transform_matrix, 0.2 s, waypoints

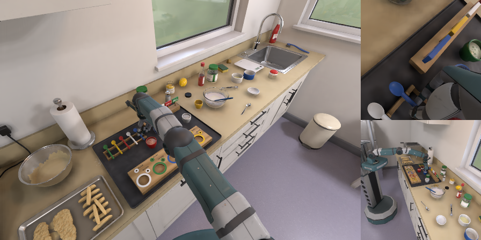R 655 375 26, -38 46 -80, 54 -59 -60, 0, tips 15 36 125, 16 56 126, 6 44 74. Base. Head -2 44. Camera 22 171 752, 71 -2 -70, -3 -100 0
matrix: 0.750 0.542 -0.380 0.655 0.661 -0.592 0.461 0.375 0.025 -0.597 -0.802 0.026; gripper: 0.000; thumb: 0.015 0.036 0.125; index: 0.016 0.056 0.126; middle: 0.006 0.044 0.074
base: 0.000 0.000 0.000
head: -0.028 0.776

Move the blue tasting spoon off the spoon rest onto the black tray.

matrix: 0.750 0.542 -0.380 0.655 0.661 -0.592 0.461 0.375 0.025 -0.597 -0.802 0.025; thumb: 0.016 0.042 0.123; index: 0.017 0.052 0.124; middle: 0.006 0.044 0.071
base: 0.000 0.000 0.001
